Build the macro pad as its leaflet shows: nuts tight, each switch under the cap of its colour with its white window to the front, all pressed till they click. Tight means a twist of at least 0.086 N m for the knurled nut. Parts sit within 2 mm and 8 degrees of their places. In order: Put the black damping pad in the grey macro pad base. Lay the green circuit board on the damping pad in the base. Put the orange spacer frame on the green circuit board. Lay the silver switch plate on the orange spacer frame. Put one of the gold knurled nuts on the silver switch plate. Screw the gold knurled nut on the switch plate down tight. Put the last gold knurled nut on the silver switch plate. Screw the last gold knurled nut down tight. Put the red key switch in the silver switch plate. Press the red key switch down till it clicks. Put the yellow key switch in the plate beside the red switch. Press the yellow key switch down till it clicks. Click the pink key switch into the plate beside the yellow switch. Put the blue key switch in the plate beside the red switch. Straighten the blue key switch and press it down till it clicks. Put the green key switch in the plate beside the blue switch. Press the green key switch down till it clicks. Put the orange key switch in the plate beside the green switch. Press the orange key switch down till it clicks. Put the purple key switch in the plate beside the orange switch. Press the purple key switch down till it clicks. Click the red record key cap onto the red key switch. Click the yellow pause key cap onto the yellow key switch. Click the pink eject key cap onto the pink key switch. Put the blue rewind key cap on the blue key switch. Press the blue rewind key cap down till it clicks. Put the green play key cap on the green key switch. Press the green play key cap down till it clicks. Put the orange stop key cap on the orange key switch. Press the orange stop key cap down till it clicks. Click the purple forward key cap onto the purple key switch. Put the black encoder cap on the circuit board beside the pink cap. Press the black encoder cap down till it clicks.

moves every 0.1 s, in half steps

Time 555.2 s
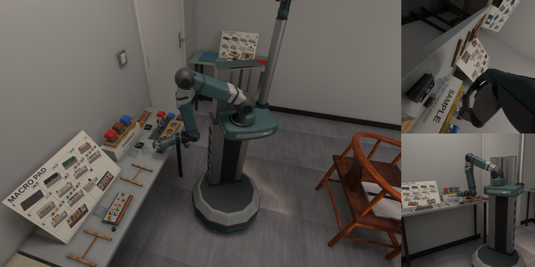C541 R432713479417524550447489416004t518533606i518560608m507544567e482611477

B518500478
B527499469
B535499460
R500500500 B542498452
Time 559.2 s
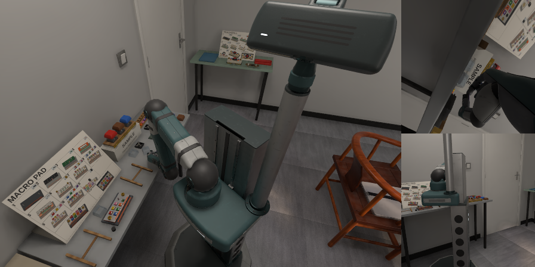C541 R434728473501524597401489504004t518533606i519559608m507544568e452628435

hold
R500500500
hold
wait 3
R500510500
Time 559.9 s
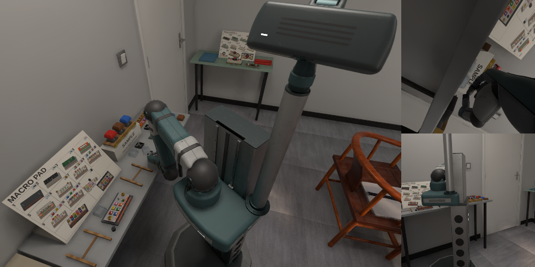C541 R434730472501524597401489504004t518533606i519559608m507544568e452629435

R500518500
R500522500
R500518500
R500514500
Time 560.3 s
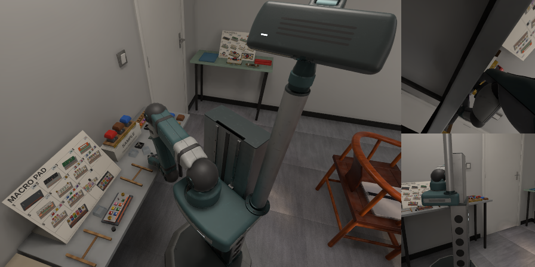C541 R434734472501524597401489504004t518533606i519559608m507544568e452633436

R500508500
hold
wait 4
Rt500501500i500499500
Rt501500500i500499500
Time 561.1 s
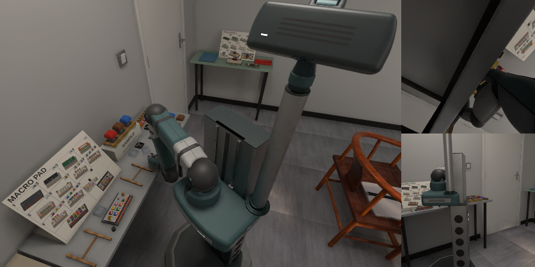C541 R434735473501524597401489504004t518533606i519559608m507544568e452634436

Rt500498500i500502500
Rt500495501i500504499
Rt499492499i499509499m500500502
Rt499494500m500499504
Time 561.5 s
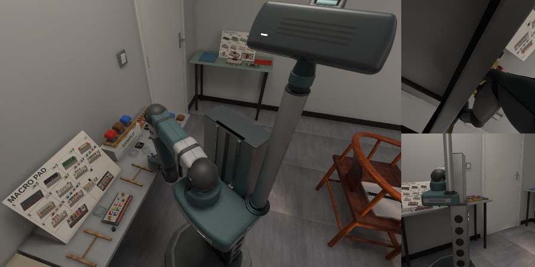C541 R434735473501524597401489504011t518528607i518564607m507544568e452634436

Rm500499505
Rt499500500i499501500
Rm499500502
hold
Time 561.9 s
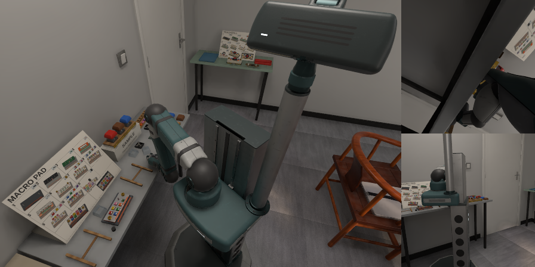C541 R434735473501524597401489504015t517525606i517568607m506543573e452634436

Rm500500501
hold
R500494500
R500482500
R500472500
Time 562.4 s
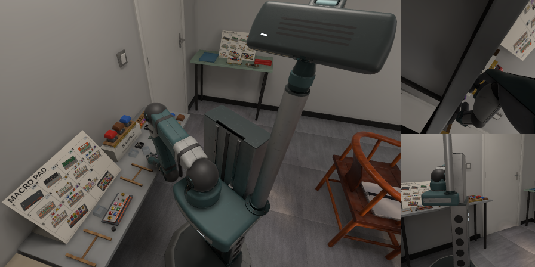C541 R434732473501524597401489504015t517525606i517568607m507543574e452632436

R500468500
R500464500
R500456500
R500452500
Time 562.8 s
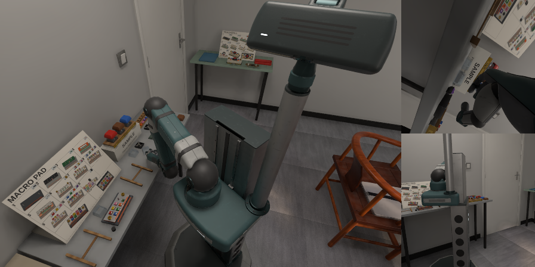C541 R434724472501524597401489504015t517525606i517568607m507543574e453624434

R500458500
R500472500
R500486500
hold
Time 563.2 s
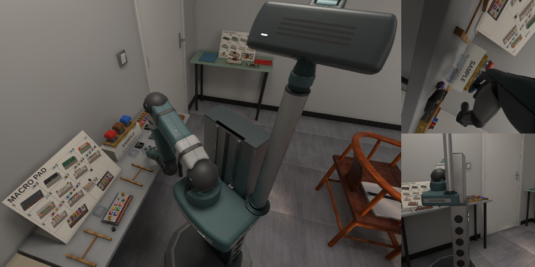C541 R434719472501524597401489504015t517525606i517568607m507543574e454618432

hold
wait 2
R500488500t500501500i500499500
R500476500t500503499i500497499m500500498
R500470500t500501500i500499500m500501500
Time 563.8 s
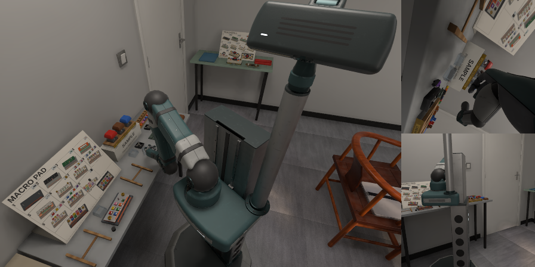C541 R434716472501524597401489504013t517527606i517567607m507543573e455615431

R500474500t500503499i500498499m500500499
R500486500t500499500i500500501m500500501
R500494500t500502500i500498500m500500499
Ri500498501m500500501
Ri500499500
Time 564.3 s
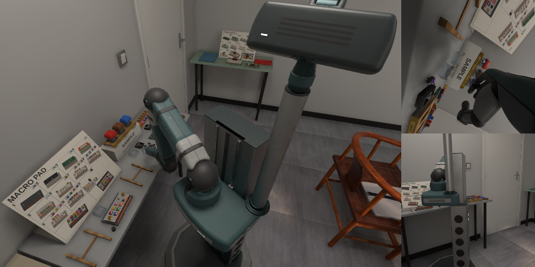C541 R434713472501524597401489504012t517528606i517566607m507543573e456611430

Rt501500500
Rt501501499i501498499
Rt500499500i500500501
Rt500501500i500498500m500500499
Rt500500501i500500501m499500500 B500500501
B500500508
Ri500501500m500500501 B500500521
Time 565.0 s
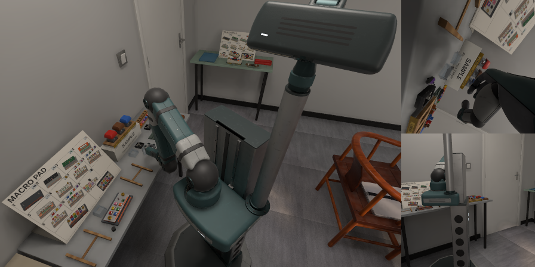C541 R433713472501524597401489503009t518529606i518564608m506543574e456611429

B500500537
R498500499 B500500551
B500500562
B500500570
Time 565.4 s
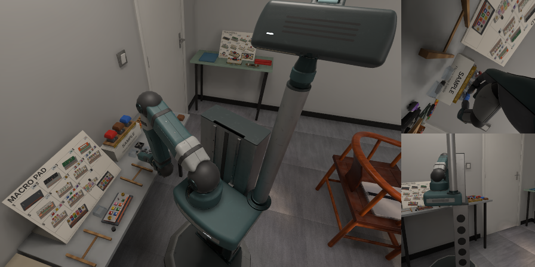C541 R421713461488524596401489490010t518529606i518565608m506543574e449611421

B500500575
R500500497500500500500 B500500577
B500500575
B500500569
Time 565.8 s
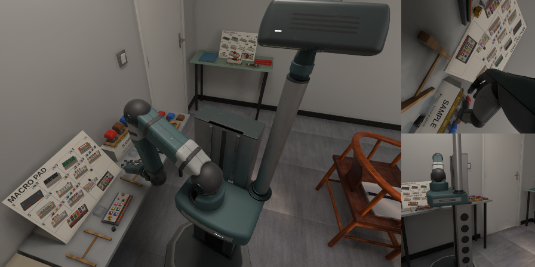C541 R406713439467524591406489469010t518529606i518565608m506543574e442611407

B500500561
R499500502 B501500550
B501500536
R500500500 B500500520
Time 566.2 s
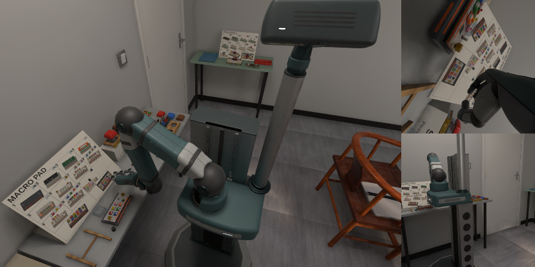C541 R398713422454524585411489455010t518529606i518565608m506543574e438611396

R502500501 B499500507
B495500501
B490500500
B484500501
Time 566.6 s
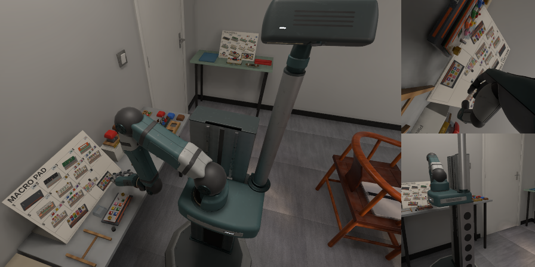C541 R398713422453524585412489454010t518529606i518565608m506543574e439612397

B478500501
B472500502
B466500503
B461500504
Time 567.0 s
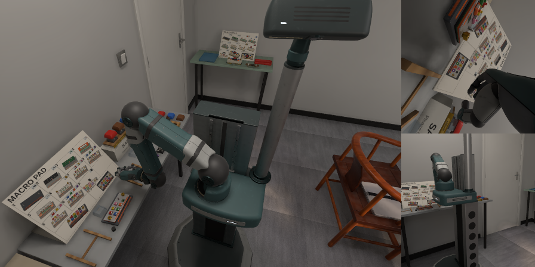C541 R401713430452524584412489453010t518529606i518565608m506543574e442612406

B456500504
B451500505
B446500506
B442500507
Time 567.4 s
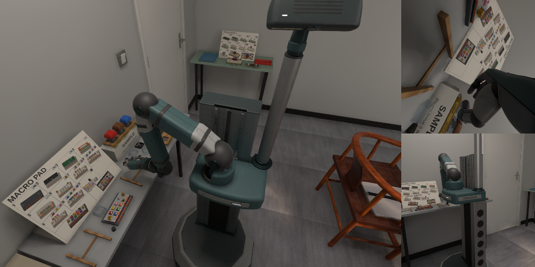C541 R407713449451524584413489452010t518529606i518565608m506543574e448612424

B438499508
B435499508
B432499507
B429500507
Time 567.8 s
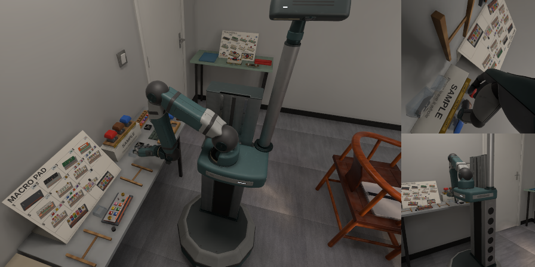C541 R413713469449524583414489450010t518529606i518565608m506543574e456612448

B427499508
B425499509
B424499509
B422500507
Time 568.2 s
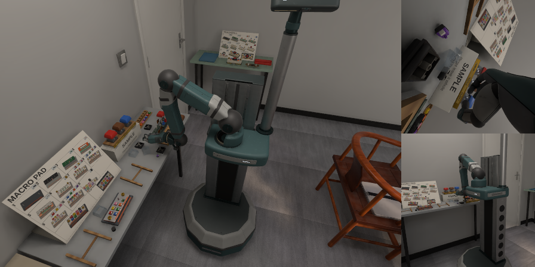C541 R421713495447524581415489448010t518529606i518565608m506543574e464612476

B422500508
B422499509
B422499511
B424499508
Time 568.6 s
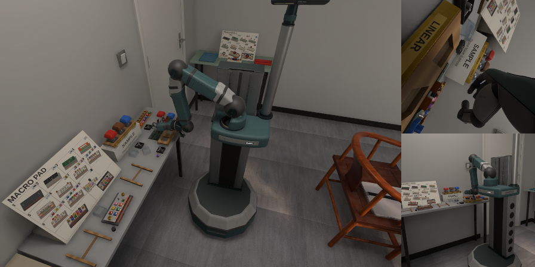C541 R429713527445524580417489445010t518529606i518565608m506543574e472612505

B425500508
B427499508
B429499509
B431499508
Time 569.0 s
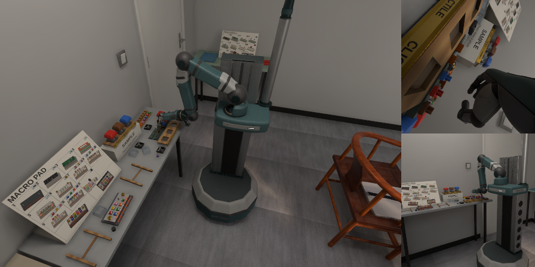C541 R434713550443524578418489444010t518529606i518565608m506543574e478612533

B435500506
B438500506
B443500507
B447500507
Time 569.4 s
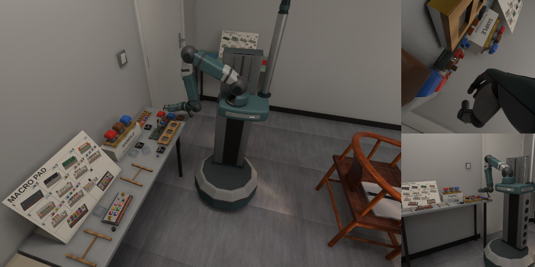C541 R440713577441524577419489442010t518529606i518565608m506543574e484612557

B452500506
R500500500 B456500506
B461500505
B466500504
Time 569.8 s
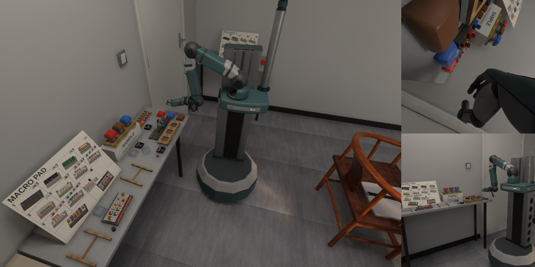C541 R443713593440524576420489441010t518529606i518565608m506543574e487612574

B472500503
B478500503
B484500502
B490500502
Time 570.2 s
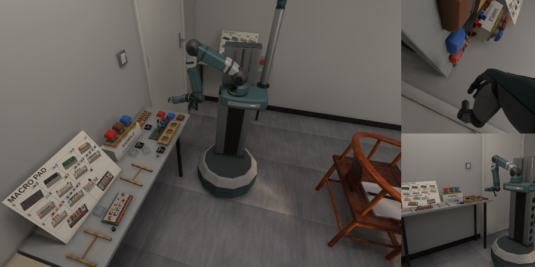C541 R444713602440524576421489440010t518529606i518565608m506543574e489612583

hold
hold
hold
R493500486493498499500
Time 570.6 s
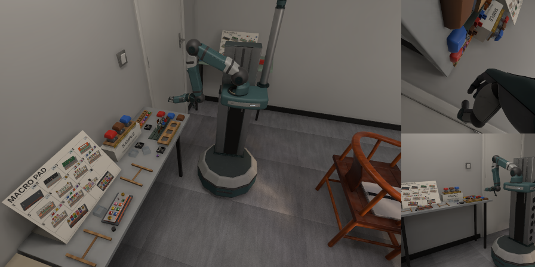C541 R445713603439524576421489440010t518529606i518565608m506543574e489612584

R486500470484496497500
R477500452475492495500
R470502439468492494500
R467502431464492493500
